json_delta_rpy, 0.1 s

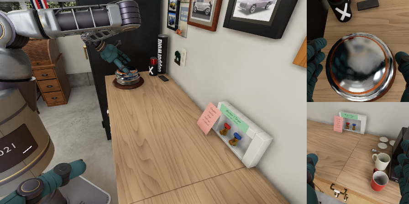R 703 -55 308, 40 84 -37, 91 -41 4, 202, tips 0 -119 232, 37 116 235, 0 116 235, -37 116 235. L 82 863 138, 40 56 -72, 73 -68 -13, 181, tips 0 111 232, 37 -88 237, 0 -98 235, -37 -111 233. Camera 831 -95 602, -39 73 -56, 88 47 1

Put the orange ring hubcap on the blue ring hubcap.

{"right": {"position": {"x": 0.0, "y": 0.1, "z": 0.0}}, "left": {"position": {"x": -1.7, "y": -2.2, "z": 17.4}, "grip": 0.99, "thumb": {"thumb_x": 0.0, "thumb_y": 3.3, "thumb_z": 1.0}, "index": {"index_x": 0.0, "index_y": -6.3, "index_z": 0.1}, "middle": {"middle_x": 0.0, "middle_y": -2.8, "middle_z": 1.3}, "ring": {"ring_x": 0.0, "ring_y": -6.5, "ring_z": -1.9}}}
